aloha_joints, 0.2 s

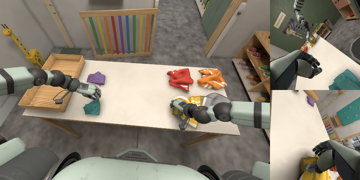R joints 104 59 37 131 14 37 -82, 399 -195 54, 6 -7 -100, 84 54 1, 44, tips 12 11 105, 17 68 106, 3 68 106, -10 68 103. L joints 128 64 22 111 16 -35 -124, 399 237 126, 3 -17 -98, -7 98 -18, 6, tips 13 -30 104, 18 -48 105, 3 -49 106, -11 -49 102. Torso joints 750. Base. Head 5 58. Camera 122 7 688, 52 5 -85, 9 -100 0
[2.238, 1.114, 0.386, 1.941, 0.277, -0.608, -2.158, 0.07, 0.013, -0.030, 0.104, 0.018, -0.048, 0.105, 0.003, -0.049, 0.106, -0.011, -0.049, 0.102, 1.820, 1.027, 0.643, 2.279, 0.244, 0.638, -1.427, 0.54, 0.012, 0.011, 0.105, 0.017, 0.068, 0.106, 0.003, 0.068, 0.106, -0.010, 0.068, 0.103, 0.750, 0.000, 0.000, 0.000, 0.089, 1.014]

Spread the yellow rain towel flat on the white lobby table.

[2.237, 1.114, 0.386, 1.940, 0.277, -0.609, -2.158, 0.07, 0.013, -0.030, 0.104, 0.018, -0.049, 0.105, 0.003, -0.049, 0.105, -0.011, -0.049, 0.102, 1.826, 1.026, 0.645, 2.277, 0.252, 0.626, -1.417, 0.55, 0.012, 0.011, 0.105, 0.018, 0.068, 0.106, 0.003, 0.068, 0.106, -0.010, 0.068, 0.102, 0.750, 0.000, 0.000, 0.000, 0.089, 1.014]
